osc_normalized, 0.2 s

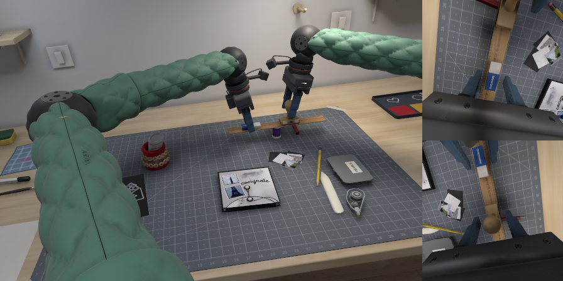R 931 -73 896, -1 21 -98, 100 0 -1, 54. L 929 54 864, 0 -21 -98, -100 0 0, 48. Camera 39 222 1371, 85 -4 -52, -11 -99 -9

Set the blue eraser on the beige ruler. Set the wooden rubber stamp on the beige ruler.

[0.000, 0.000, 0.000, 0.000, 0.000, 0.000, 0.01, 0.000, 0.000, 0.000, 0.000, 0.000, 0.000, 0.13]
